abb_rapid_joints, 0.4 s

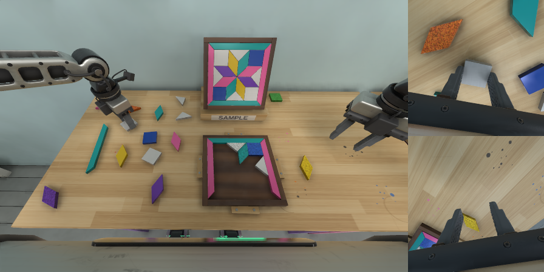R joints 56 88 -57 121 -92 89 -109, 330 -380 952, 0 0 -100, -63 -78 0, 47. L joints 94 53 -112 97 -90 71 3, 456 272 878, 0 0 -100, -65 -76 0, 43. Torso joints 419. Base. Head 0 55. Camera 112 0 1281, 57 0 -82, 0 -100 0
T_ROB_R: MoveAbsJ [55.6,88.2,-57.3,121.2,-91.5,89.2,-108.5], vmax, fine, tool0;
T_ROB_R: g_MoveTo 47.4;
T_ROB_L: MoveAbsJ [94.1,52.8,-111.7,97.3,-89.8,71.2,3.1], vmax, fine, tool0;
T_ROB_L: g_MoveTo 43.2;
Set_torso [418.9];
Set_base [0.0,0.0,0.0];
Set_head [0.1,55.0];

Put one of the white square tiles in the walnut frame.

T_ROB_L: MoveAbsJ [95.9,53.1,-110.8,98.7,-88.8,73.4,3.4], vmax, fine, tool0;
T_ROB_L: g_MoveTo 31.2;
Set_base [-0.1,0.0,0.0];
